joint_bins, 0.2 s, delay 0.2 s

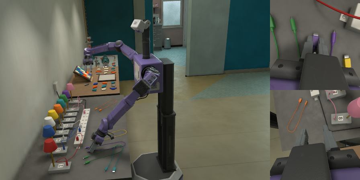R joints 137 57 17 60 19 -106 -68, 528 -467 1117, 6 64 -77, 99 -16 -5, 40. L joints 111 66 24 95 -130 -19 76, 546 455 839, 57 2 -82, 4 -100 0, 16. Torso joints 815. Base. Camera 470 1820 1757, -16 -92 -36, -98 19 -4

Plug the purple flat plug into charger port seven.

127 128 128 127 128 128 128 110 174 116 92 139 174 127 100 0 128 128 128 128
